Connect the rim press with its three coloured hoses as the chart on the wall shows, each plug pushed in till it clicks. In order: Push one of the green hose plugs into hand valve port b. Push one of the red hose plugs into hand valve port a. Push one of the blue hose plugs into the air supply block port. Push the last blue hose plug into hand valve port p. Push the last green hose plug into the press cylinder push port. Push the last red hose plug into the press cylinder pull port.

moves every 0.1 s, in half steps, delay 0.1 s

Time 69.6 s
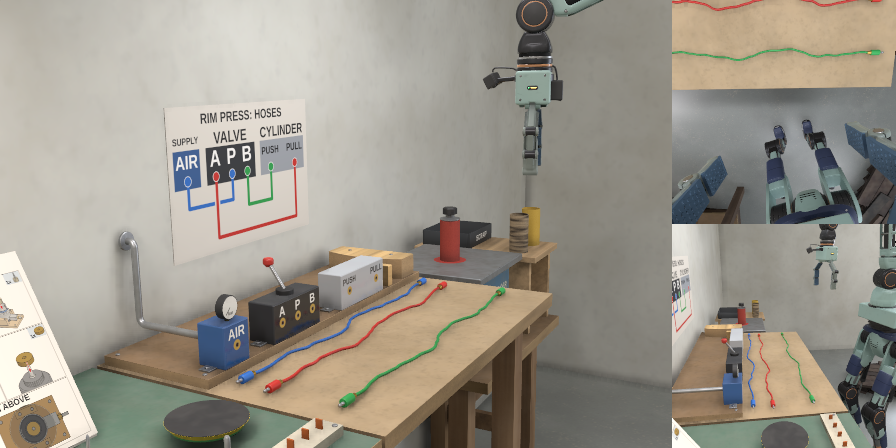C511 R588549610501600500529500596138e667451585

hold
B503502500
B512507500
B525514500
B537521500
B545527501
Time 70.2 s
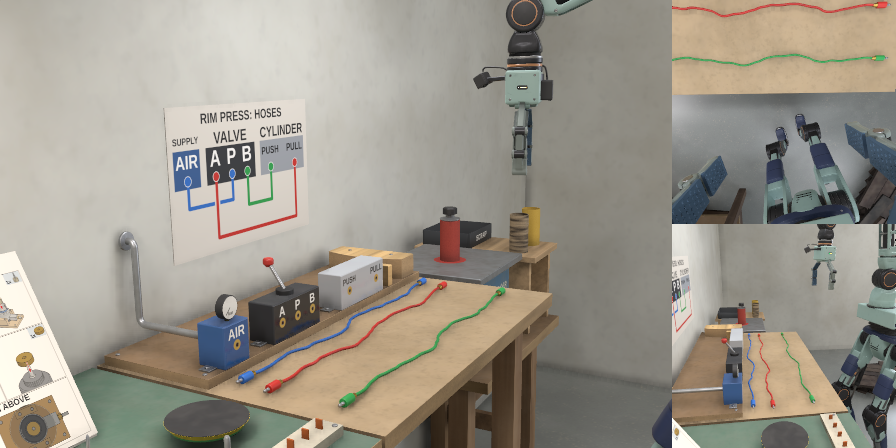C511 R580549608500600500529500596138e661451584

B550530501
B552531501
B550530500
B546527500
B539523500
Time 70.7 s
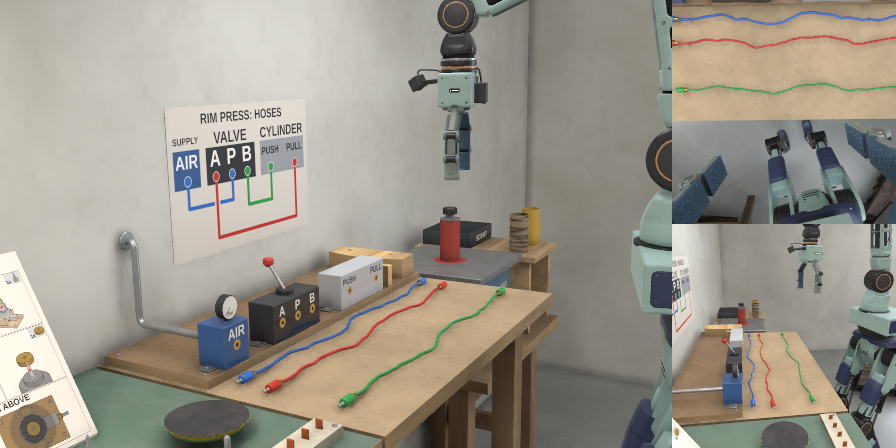C511 R549549600501600500529500596138e631451576

B529517501
B517510500
hold
hold
hold
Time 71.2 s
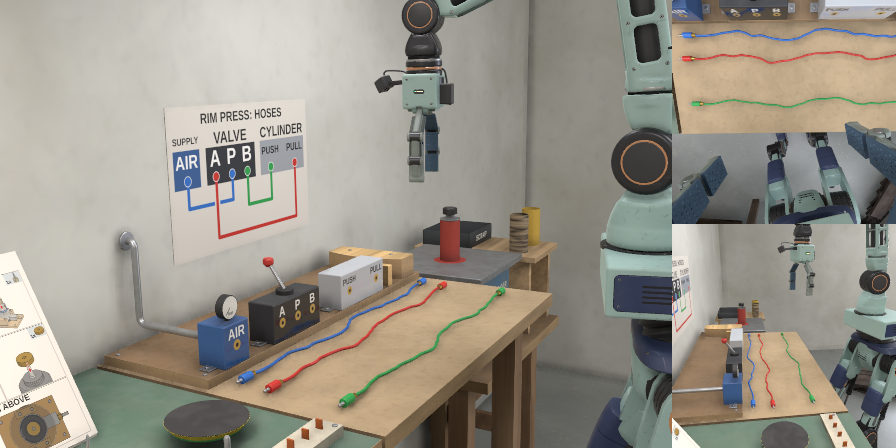C511 R536549597501600500529500596138e615451573

hold
hold
hold
hold
R496502497500498500500
R486508494500492500500
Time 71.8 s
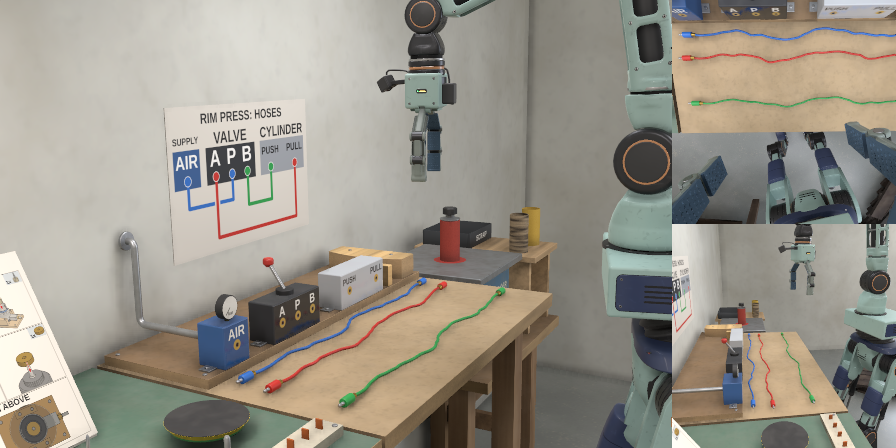C511 R537549598501600500529500596138e616451573

R470520484500480500500
R452532471500468500500
R434546455500456500500
R422558439501446502500e422520515
R416570424501440502500e412526504
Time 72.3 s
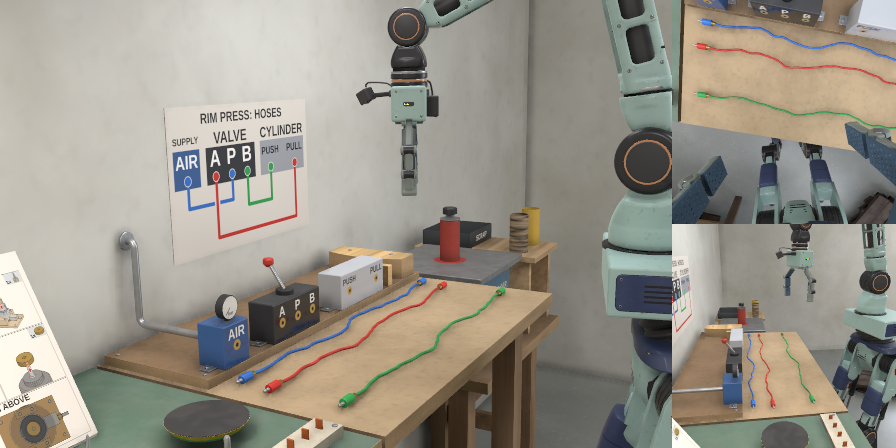C511 R527556591501600500506500600138e606453577

R416582406501434502500e403534495
R422590394501434502500e402542487
R432594384499432503500e407546475
R444592380499436503500e416548466
R459588384499440503500e426548459
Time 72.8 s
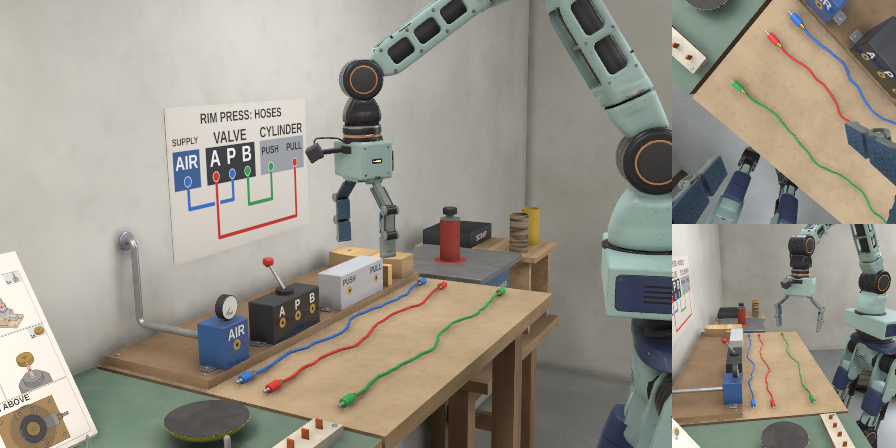C511 R506578566502600501449500586138e580463575

R472580396499448503500e441544458
R483566414497458504500e457536464
R492546439497472504500
R498526465498484501500
R500510487
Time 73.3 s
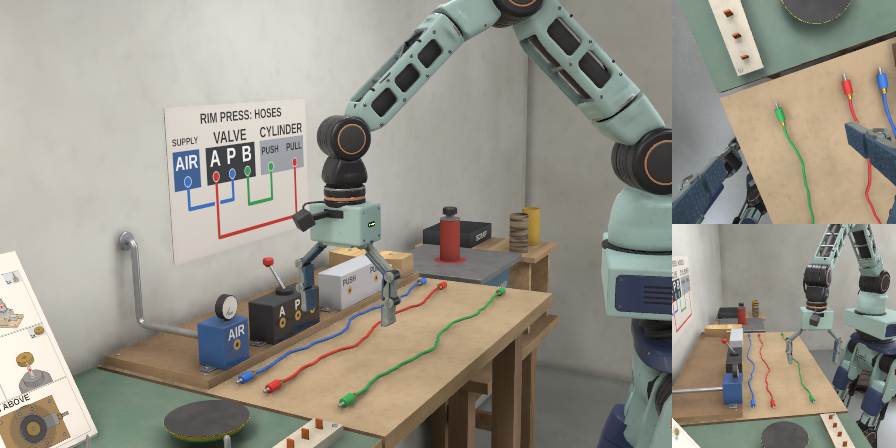C511 R500597542501600500418500557138e565474565

hold
hold
hold
R498516501501498502460
R499532503501496502460
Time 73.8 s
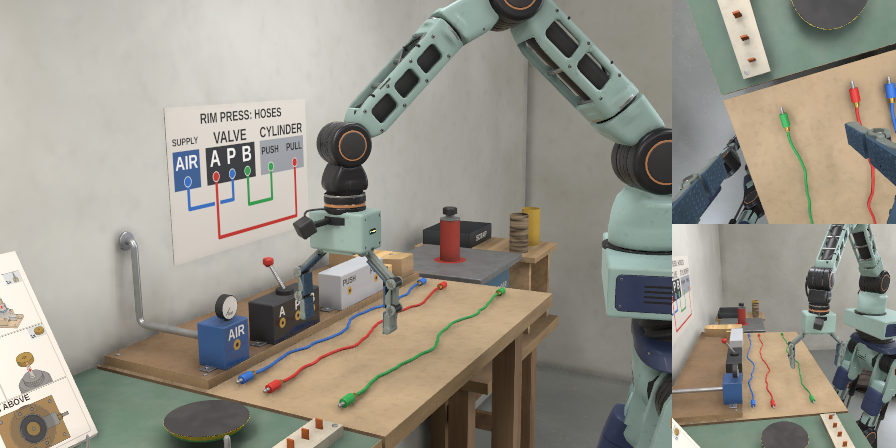C511 R499599539500600500416500554138e564475565

R501538502500498500460
R499536503500500500460
R501542502500500500460
R501550502500500500460
R501558502500500500460
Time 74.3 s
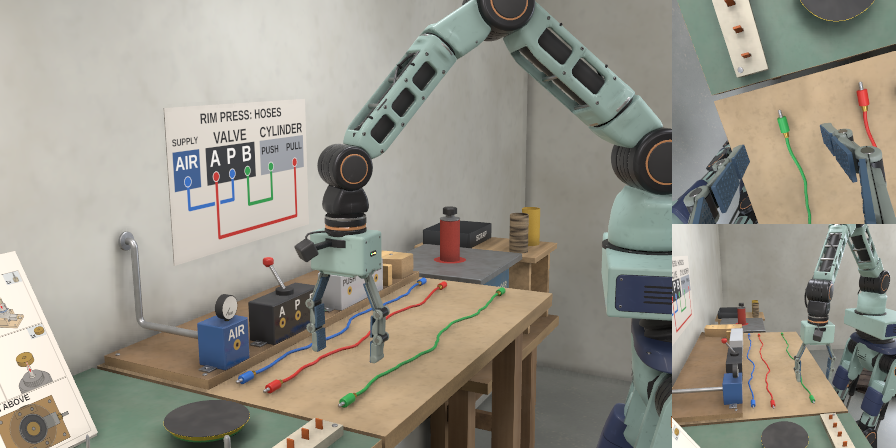C511 R499609539500600500415500552085e560480564

R500562500500500500464
R500562500
R498558501
R498540501
R500520500
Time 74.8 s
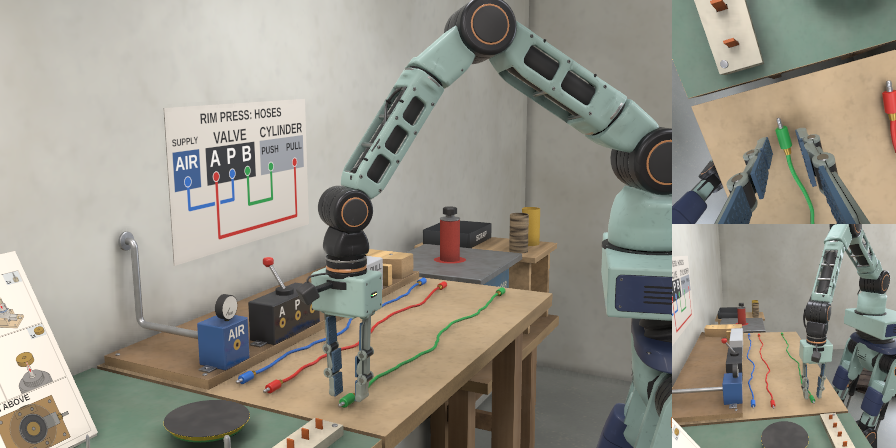C511 R499625540500600500415500552034e553489562

hold
R500508500501500502466
hold
hold
hold
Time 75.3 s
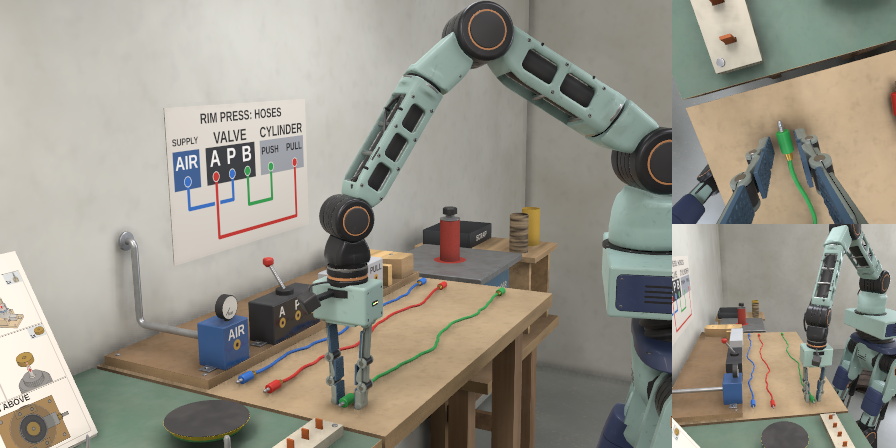C511 R500627539500600500415500552024e552490562

hold
hold
hold
hold
hold
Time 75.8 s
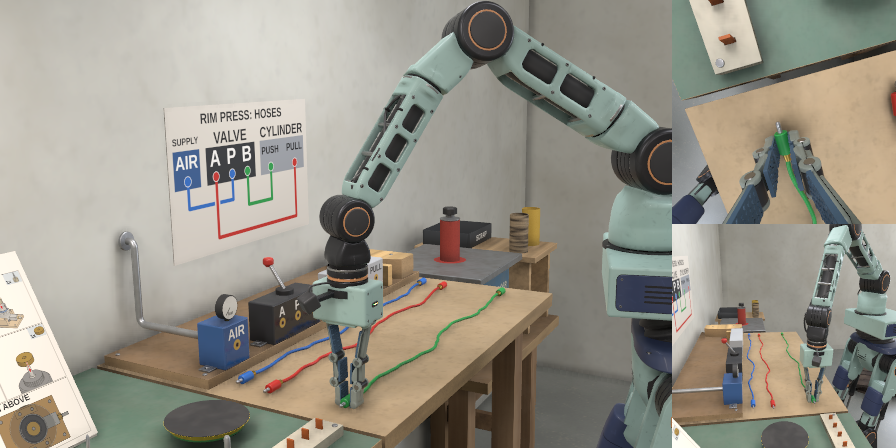C511 R500627539500600500415500552014e552490562

hold
R495482507
R488458515498502501500
R466446535498514501500
R446450557500528500500
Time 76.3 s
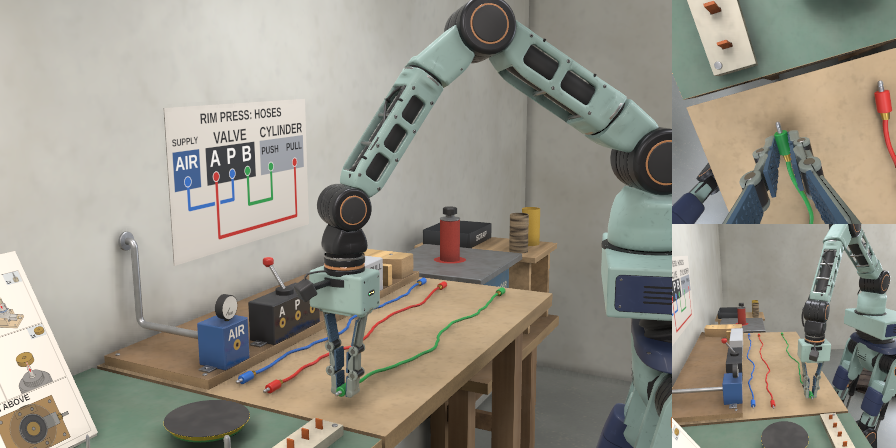C511 R498621542499600500416499554014e553487563

R440464562499542498500
R447478558499554498500
R454484555500558500500
R456484558501558502500
R465486563501556502500
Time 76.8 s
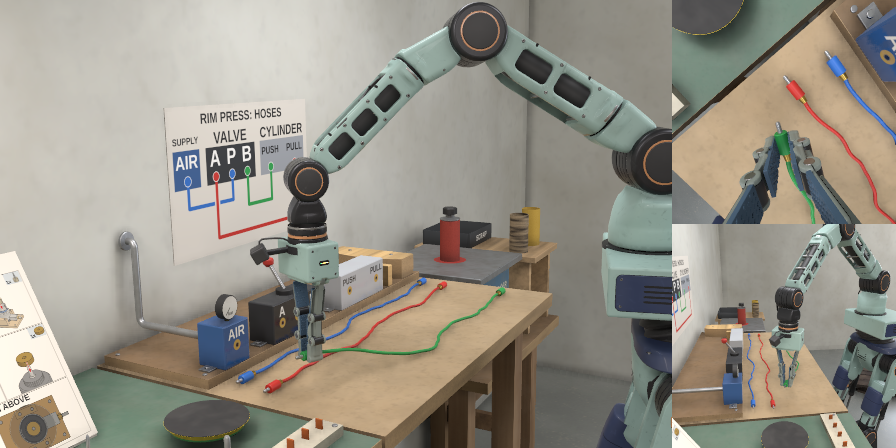C511 R483614557500600500448500585014e552489569

R474486567501558502500
R487488572500558500500
R500488574500558500500
R510490573500558500500
R520490571500558500500
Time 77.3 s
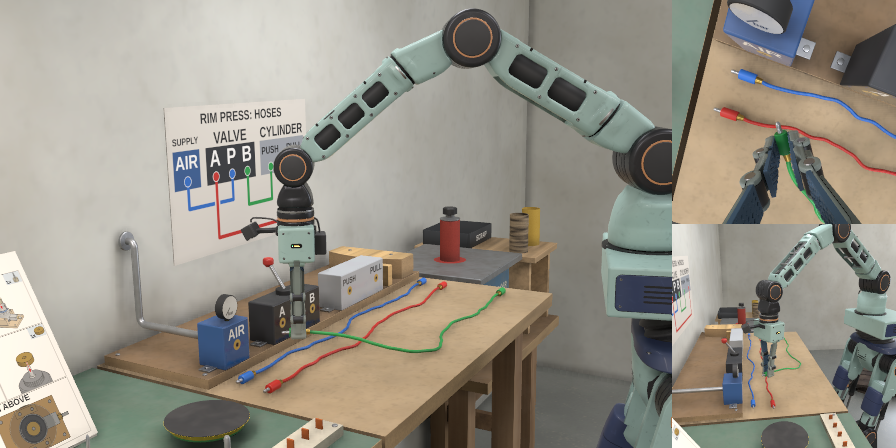C511 R479610576500600500500500600014e551491573

R528492569500556500500
R533494570500556500500
R544496578500546500500
R551498591500534500500
R550508603500518500500
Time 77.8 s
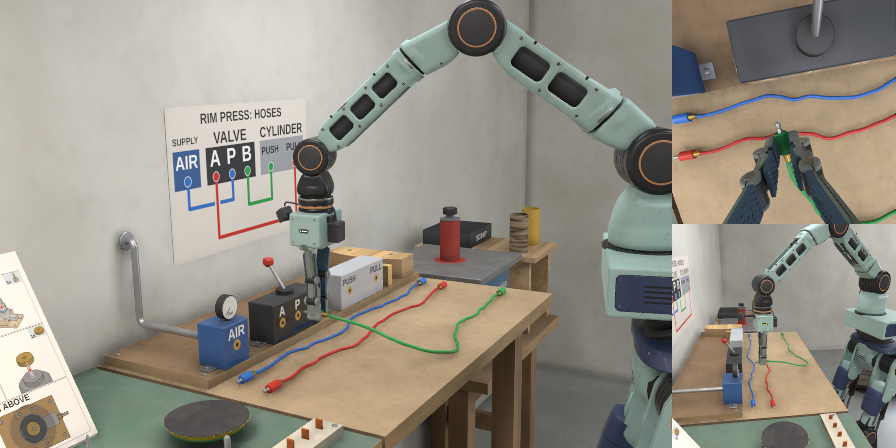C511 R488609597499600500547500588014e555486578

R537518609
R512532586
R488536556
R484524526502500499500
R494508510
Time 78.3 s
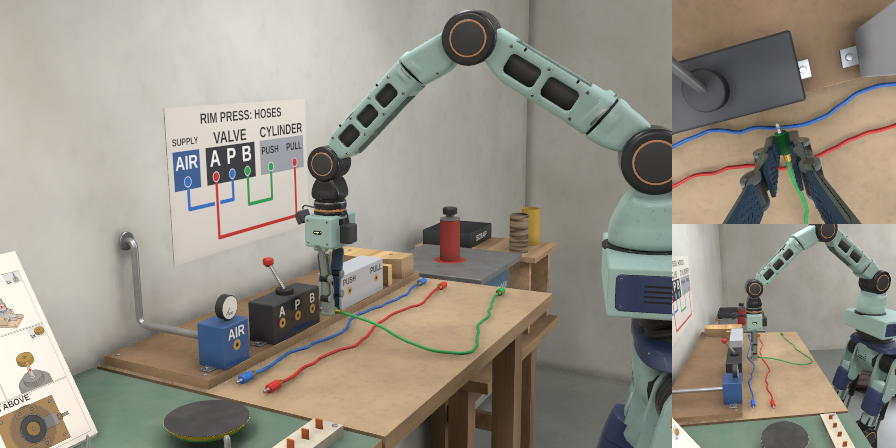C511 R492614618500600499552501586014e556489591

hold
hold
R491500509
R484498517
R484500517
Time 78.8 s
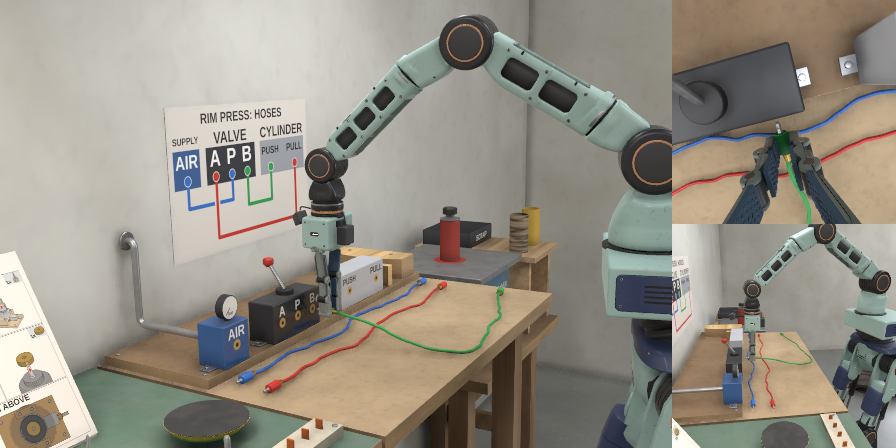C511 R490615620500600500552500586014e555491592

R488500511
R488500506
R489500505
R491498505
hold
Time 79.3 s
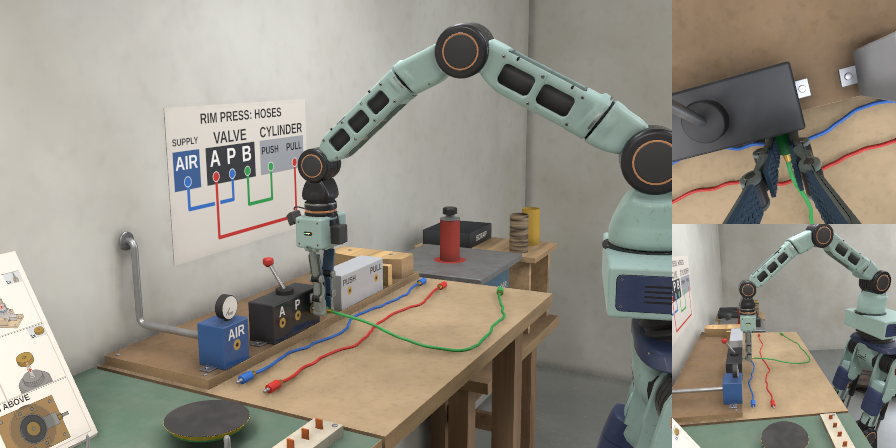C511 R488615622501600500552500586014e553494593

hold
R482498509503500505500
R472498516504500507500
R465498520505500509500
R460498523
R455498525505500511500
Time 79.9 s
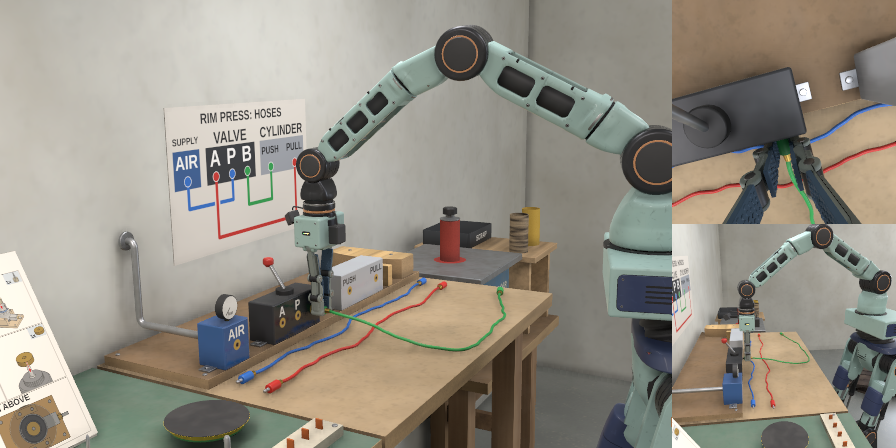C511 R487616623500600500552500585014e552496594

R455498527
R471498517505500509500
R482498509503500505500
R493498504502500504500
R502498499501500502500
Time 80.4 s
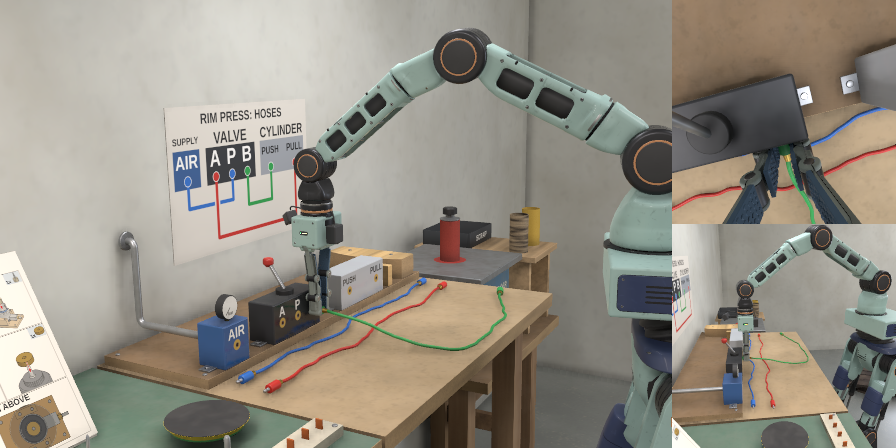C511 R486616623500600500552500585014e552496594

R502498499
hold
R502498499
hold
R502498499500500500520
hold
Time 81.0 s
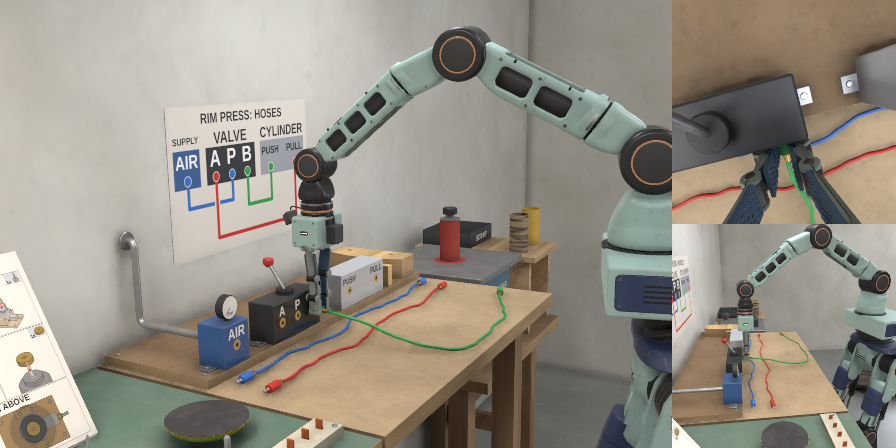C511 R486616623500600500552500585014e552495594

hold
hold
hold
hold
R506470495500498500500
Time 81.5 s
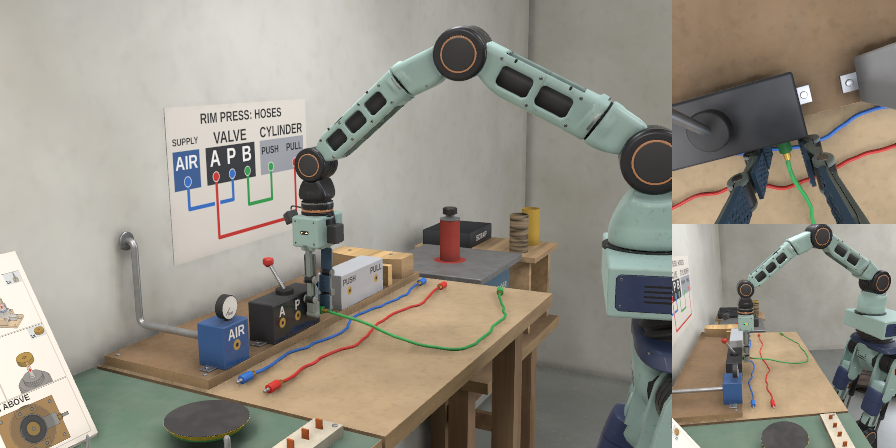C511 R486615623500600500552500585034e552495594

R509440487500494500500
R503432462501476502500
R493448438500458500500
R482474424502446499500
R477498420501444497500
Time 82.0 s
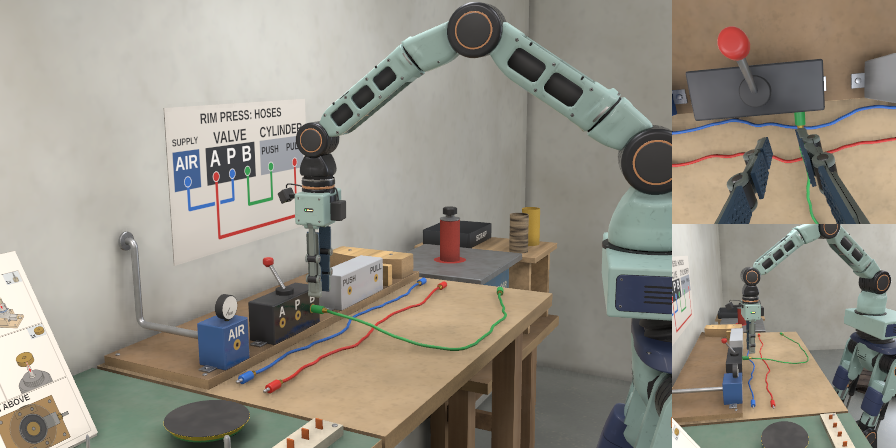C511 R486602614499600500532500595034e557486590

R474510417499442498500
R475512421500444500500
R475512419500444500500
R474510417500444500500
R475510419500442500500
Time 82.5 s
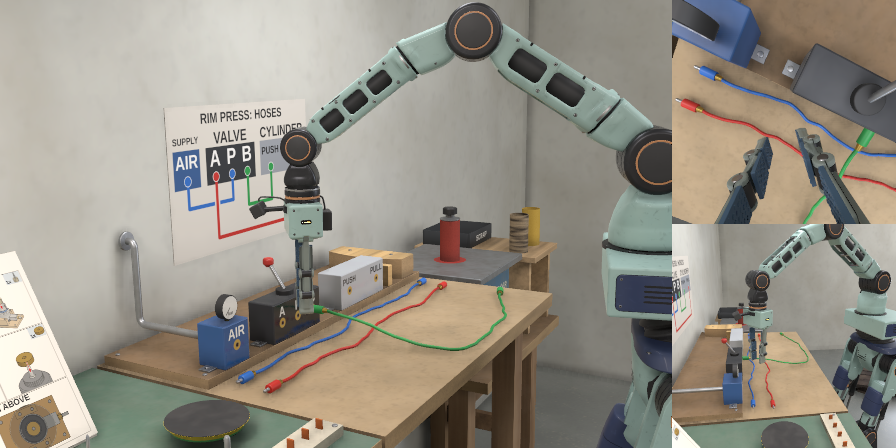C511 R480604592500600500479500598034e555488583

R475510419500442500500
R474512417500442500500
R475512419500444500500
R476512418500444500500
R475510421500448500500
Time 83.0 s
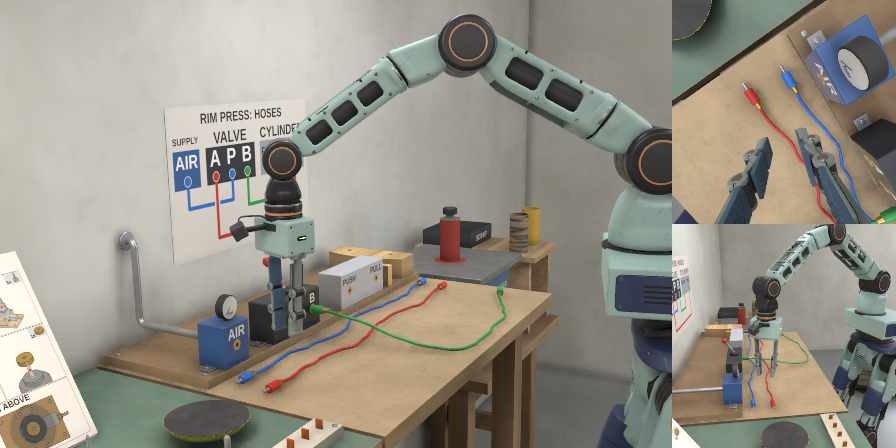C511 R473607569500600500431500572034e550493577

R476508427498458501500
R481508440498474501500
R488504463
R496502488500498500500
hold
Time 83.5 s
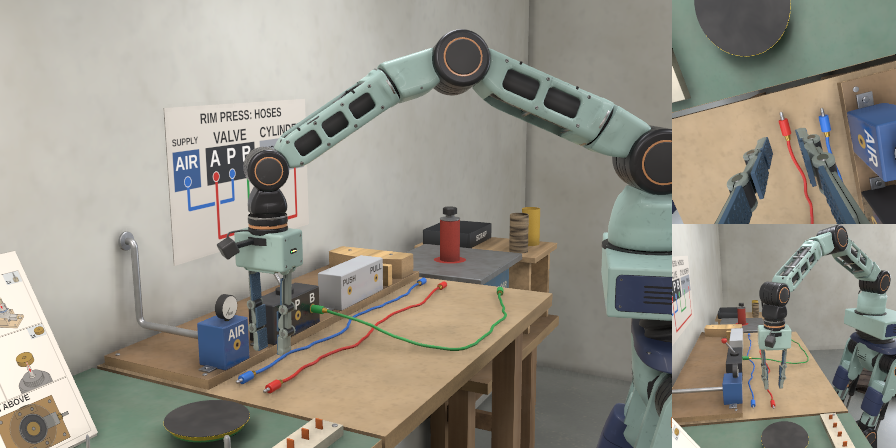C511 R468609554500600500414500551034e546500570

hold
hold
hold
R501542502
R502580504
R502588504
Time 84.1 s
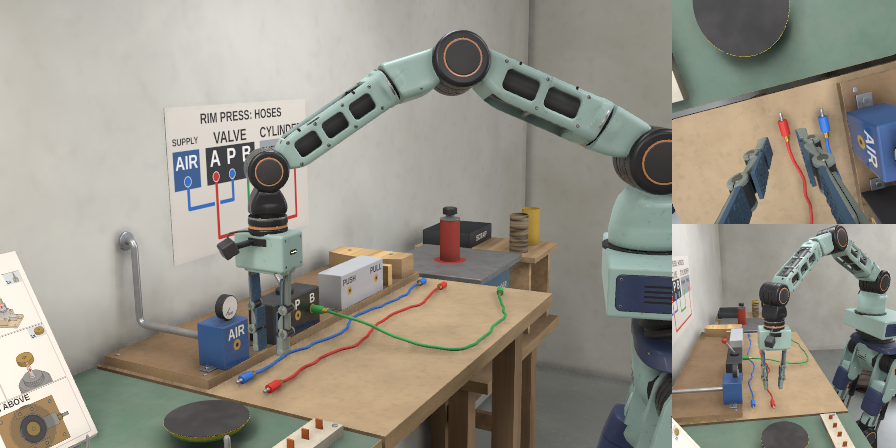C511 R468612555500600500414500551034e545501571

R499564503
R501540502501500502500
R500520500
R500508500
hold
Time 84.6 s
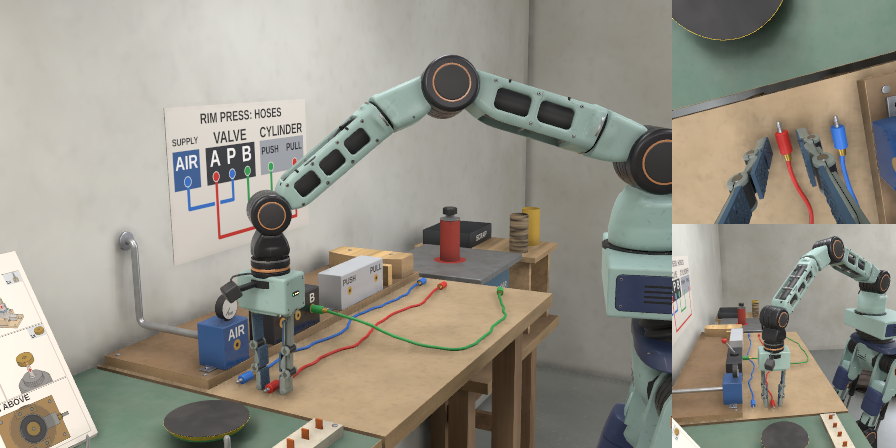C511 R469627555500600500414500551034e541510570

R500508500500500500466
hold
hold
hold
hold
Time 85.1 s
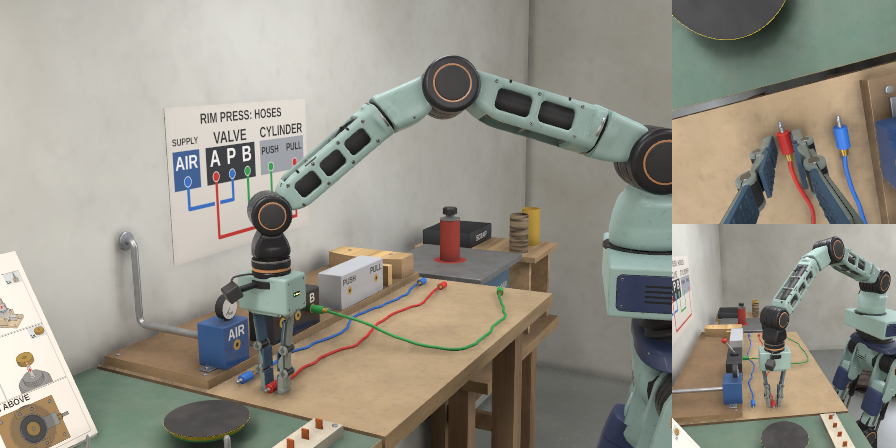C511 R469627555500600500414500551015e541510570

hold
hold
hold
hold
hold
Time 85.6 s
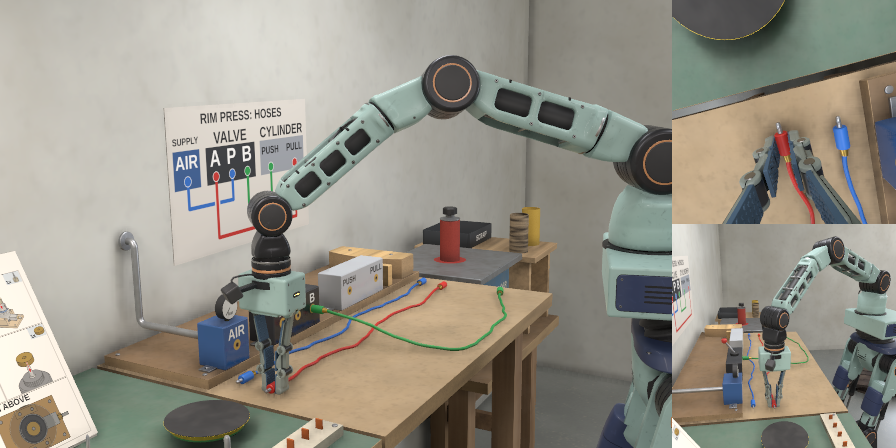C511 R469627555500600500414500551014e541510570

R498482505500502500500
R498460510500508500500
R502446517500528500500
R503452523500548500500
R502464526500556500500
R503472528500558500500
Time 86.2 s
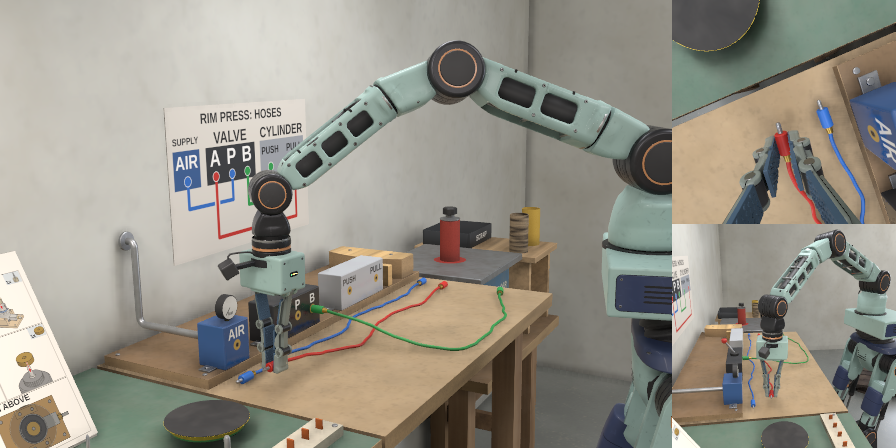C511 R469618558500600500426500567014e544503571

R506478529500556500500
R508480529500556500500
R510484533500556500500
R513488534499558498500
R514490533499556498500
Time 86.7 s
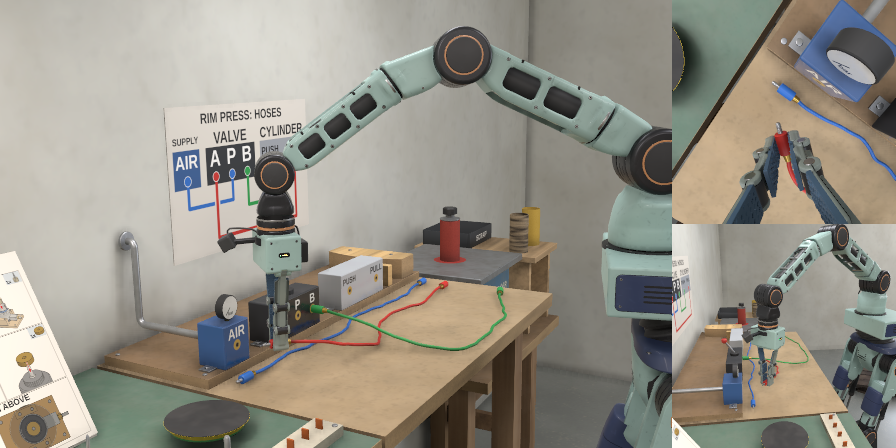C511 R470612565499600500466499594014e547497571

R515490530500556500500
R516492532500556500500
R517494534500558500500
R518494536500558500500
R523496542500554500500
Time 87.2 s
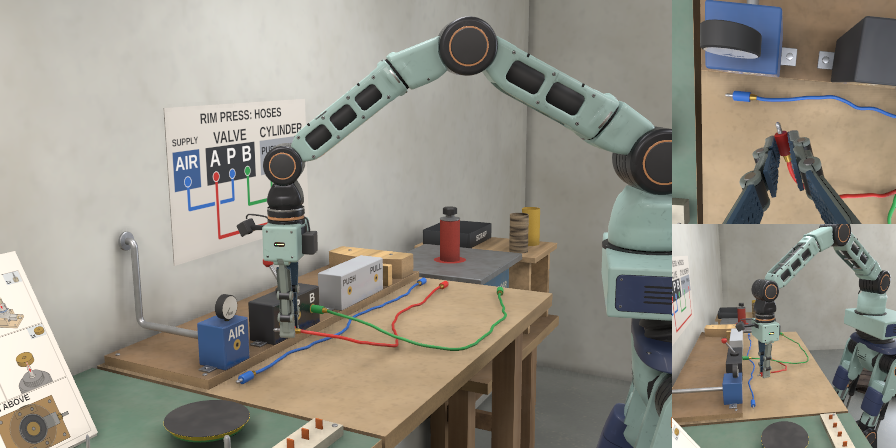C511 R475610575500600500525500597014e550493571

R528504569500536500500
R527516594500518500500
R506530582
R483536556500502500500
R480526523
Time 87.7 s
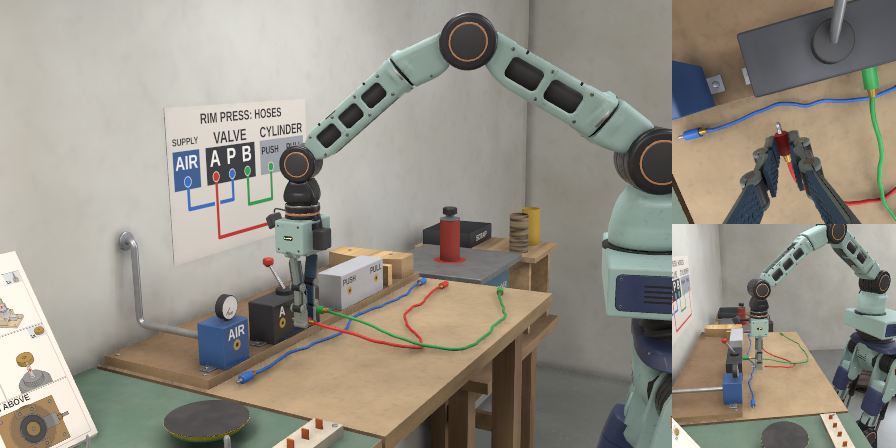C511 R480612594500600500552500586014e551492579

hold
hold
hold
R494498510
R488498517
